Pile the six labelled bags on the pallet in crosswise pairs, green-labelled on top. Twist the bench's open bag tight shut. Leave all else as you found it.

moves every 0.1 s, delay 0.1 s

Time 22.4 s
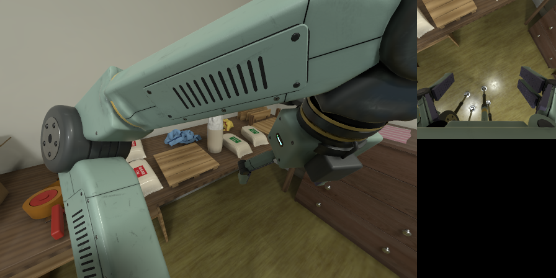C529 R531547302502591541600495506120e452528302

hold
R500498500
R500492500e500492500
R500483500e500483500
R500476500e500477500
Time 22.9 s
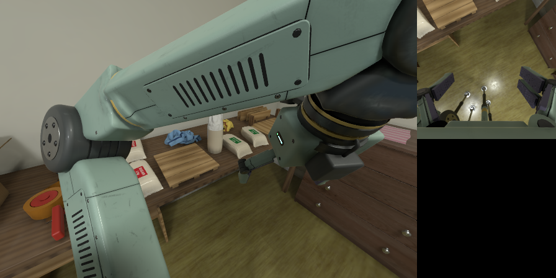C529 R531547302502591541600496506120e452529302

R500473500e501476499
R500477500e500478499
R500480500e500480500
R500479500e500480500
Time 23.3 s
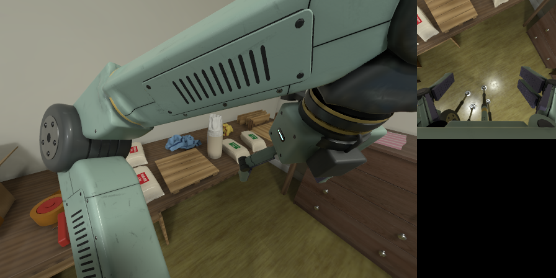C529 R531546302502591541600495506120e452528302

R500481500e500480500
R500481500e499480500
R500485500e499482501
R500491500e499488502
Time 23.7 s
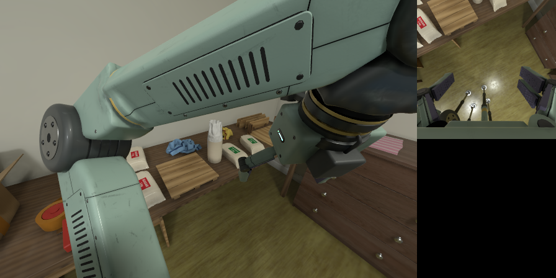C529 R531546302502591541600495506120e452529302

hold
hold
hold
hold
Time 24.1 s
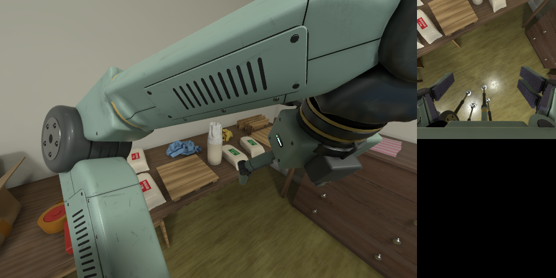C529 R531548302502591541600495506120e452528302

R492505505501499500500
R483511512502497500500
R474517519503496501500e473517494
R467522523504495501500e461515478
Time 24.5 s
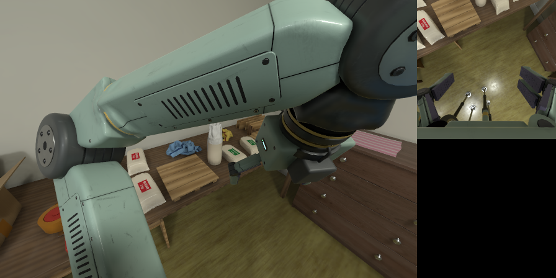C529 R526551306500590543599495509120e448531302

R463524525504494501500e454512465
R460525527504493501500e458516467
R461525527505493501500e463518467
R461526527505494502500e468522471
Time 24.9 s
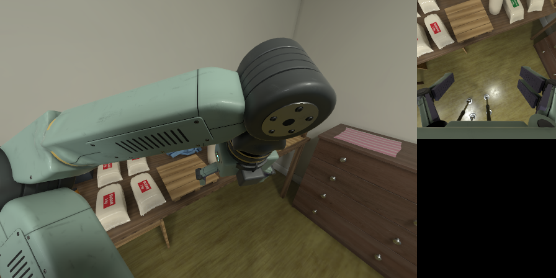C529 R510562317495587548598496518120e431538291

R462525526504494502500e472519470
R461526527504494501500e474518467
R461525527505494502500e478520472
R461525527505494502500
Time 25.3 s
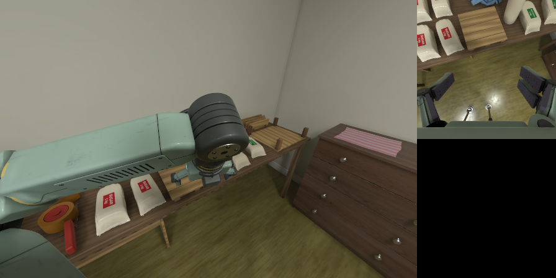C529 R495572327489585552597497526120e417547277

R462525527505493502500
R462525527505493502500
R462525526505494502500
R461526527505494502500
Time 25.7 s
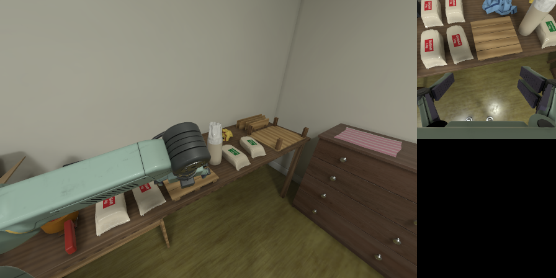C529 R476584340480580557593498536120e410557269

R462526527504494503500
R461526528504494503500
R461526527505494503500
R461527527505493503500
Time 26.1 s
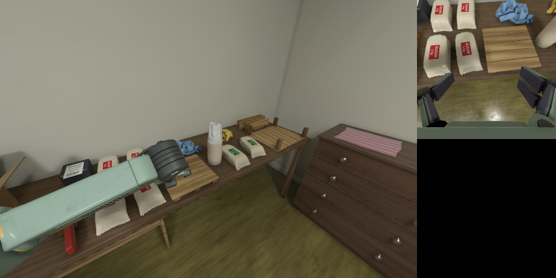C529 R459596352472576559590499544120e406566262

R461527528504493503500
R463526527504494502500
R462528527505494503500
R462528527505494503500
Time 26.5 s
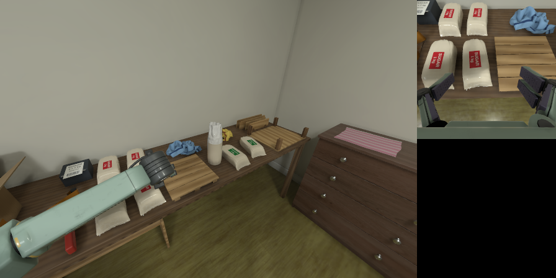C529 R442608363464571560585499553120e404574260

R464528526504494503500
R468527523503495503500
R475523519503496502500
R483517513502497502500
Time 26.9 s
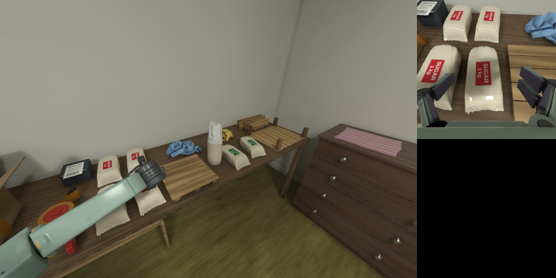C529 R427620373456567560580500559120e404582261

R489514508
R494512506
R497508503501500500500
R499503501
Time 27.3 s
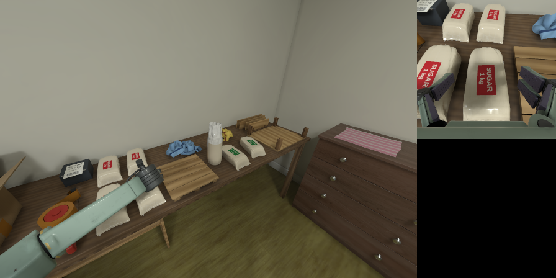C529 R423626377454565560579500561120e404586263

R500501500
hold
hold
hold
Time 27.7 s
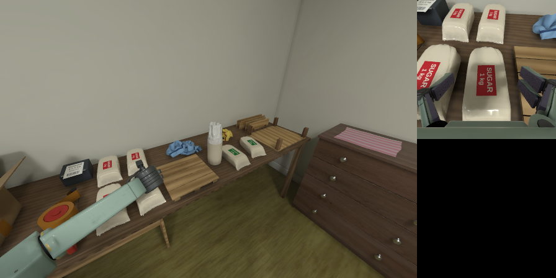C529 R422626377454565560579500561120e404587262

R500508500500499500500
R500517501
R497525504500499500500
R495528506
